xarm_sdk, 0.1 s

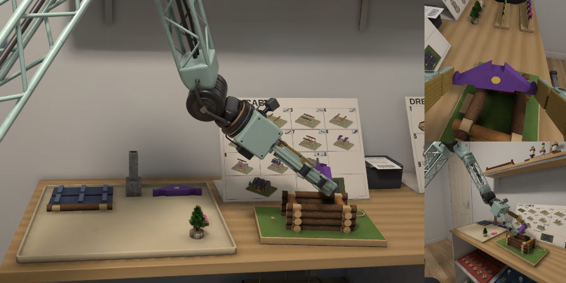R 525 -753 951, 3 -81 -58, -100 -2 -3, 135. Base. Camera -664 -278 1355, 95 -17 -25, -17 -98 3
arm.set_servo_cartesian([524.7, -753.0, 951.3, -176.8, -54.5, -91.7])
arm.set_gripper_position(653)
base.move(0.0, 0.0, 0.0)

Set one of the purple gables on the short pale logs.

arm.set_servo_cartesian([511.0, -788.2, 942.3, -179.1, -60.4, -97.7])
arm.set_gripper_position(616)
base.move(0.0, -0.1, 0.0)
